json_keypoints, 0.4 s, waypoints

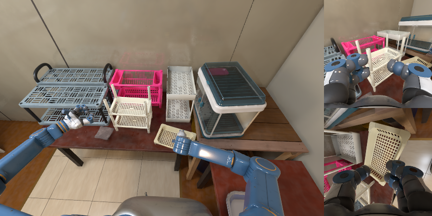R 491 -89 168, 58 -8 -81, -81 4 -58, 27, tips 0 -26 116, 15 24 118, -15 24 118. L 534 415 344, 79 -61 -7, -61 -79 0, 32, tips 0 28 108, 15 -27 109, -15 -27 109. Camera 60 4 917, 67 3 -74, 5 -100 0
{"right": {"points": [421.8, -79.4, 265.6, 510.5, -90.4, 182.1, 472.0, -88.3, 154.4], "thumb": [0.0, -26.0, 115.9], "index": [15.3, 24.0, 117.5], "middle": [-15.3, 24.0, 117.5]}, "left": {"points": [439.6, 488.1, 352.6, 518.3, 394.1, 343.9, 550.4, 435.6, 343.7], "thumb": [0.0, 28.2, 107.7], "index": [15.2, -26.6, 108.9], "middle": [-15.2, -27.0, 109.0]}}

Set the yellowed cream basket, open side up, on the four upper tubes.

{"right": {"points": [422.4, -101.5, 168.3, 501.6, -118.0, 76.6, 462.5, -105.9, 52.8], "thumb": [0.0, -25.8, 116.3], "index": [15.3, 24.3, 117.6], "middle": [-15.3, 24.3, 117.6]}, "left": {"points": [432.3, 521.9, 365.2, 512.5, 429.4, 354.8, 544.1, 472.0, 354.8], "thumb": [0.0, 29.2, 107.7], "index": [15.2, -26.8, 108.8], "middle": [-15.2, -27.6, 109.4]}}
